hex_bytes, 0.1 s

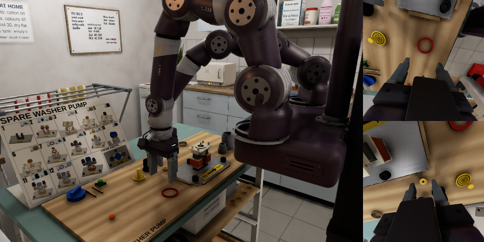R -68 428 902, 1 100 1, -70 1 -72, 42. L -62 388 719, 0 100 0, 78 0 -63, 70. Base. Camera 482, 0 29 96, 100 1 0

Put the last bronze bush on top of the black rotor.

8008008008008008008CE800800800800800800412800800800
